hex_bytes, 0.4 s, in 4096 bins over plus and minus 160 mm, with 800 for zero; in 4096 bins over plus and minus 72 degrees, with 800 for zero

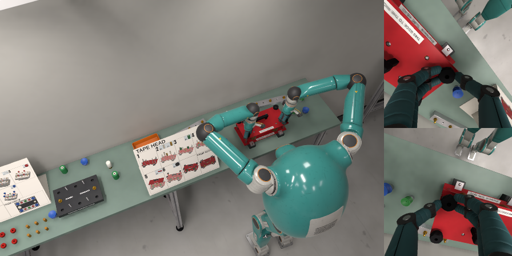R 478 1661 1146, -1 100 0, -73 0 -68, 22, tips 0 -20 145, 12 19 146, -12 19 146. L 251 1662 1050, -1 100 1, -38 0 -92, 23, tips 0 20 144, 12 -20 146, -12 -20 146. Base. Camera 2639, -3 83 55, 100 4 0

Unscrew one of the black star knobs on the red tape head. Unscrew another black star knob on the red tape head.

7EE8067FD80080128DF148008008008008008008007F08038137F67FC7FE80028DF08800800800800800800800800800800800800
